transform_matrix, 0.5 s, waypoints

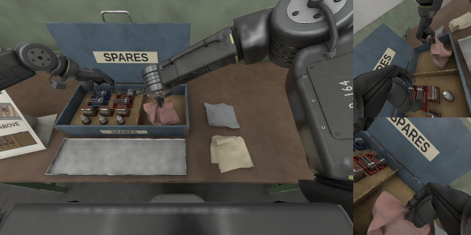R 489 67 134, -6 0 -100, 100 -1 -6, 0, tips 11 23 104, 19 35 103, 5 35 104, -9 36 47, -18 35 43. L 500 281 179, 0 0 -100, -64 77 0, 40, tips 13 -13 104, 20 -66 105, 5 -66 105, -8 -34 55, -18 -33 50. Base. Head 0 55. Camera 126 2 547, 57 0 -82, 0 -100 0
right matrix: 0.007 0.998 -0.058 0.489 1.000 -0.007 0.002 0.067 0.002 -0.058 -0.998 0.134; gripper: 0.000; thumb: 0.011 0.023 0.104; index: 0.019 0.035 0.103; middle: 0.005 0.035 0.104; ring: -0.009 0.036 0.047; little: -0.018 0.035 0.043
left matrix: -0.770 -0.638 -0.001 0.500 -0.638 0.770 -0.001 0.281 0.001 0.000 -1.000 0.179; gripper: 0.040; thumb: 0.013 -0.013 0.104; index: 0.020 -0.066 0.105; middle: 0.005 -0.066 0.105; ring: -0.008 -0.034 0.055; little: -0.018 -0.033 0.050
base: 0.000 0.000 0.000
head: 0.001 0.961

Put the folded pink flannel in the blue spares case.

right matrix: 0.006 0.999 -0.047 0.558 1.000 -0.007 -0.002 0.066 -0.003 -0.047 -0.999 0.067; thumb: 0.017 0.058 0.087; index: 0.013 0.022 0.095; middle: 0.003 0.022 0.094
left matrix: -0.770 -0.638 -0.002 0.501 -0.638 0.770 -0.001 0.281 0.002 0.000 -1.000 0.179; gripper: 0.041; thumb: 0.013 -0.012 0.105; ring: -0.008 -0.034 0.054
